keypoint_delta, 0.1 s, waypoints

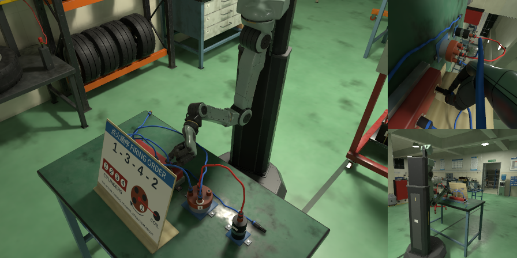R -107 999 978, -79 41 -45, 51 4 -86, 3, tips 21 40 149, 22 70 150, 8 54 76, -13 52 67. Base. Camera 1920, -1 64 77, 100 1 0

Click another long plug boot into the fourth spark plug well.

R500502500502501496498501504t500514496i502486495m500500499r500500500 B500500500
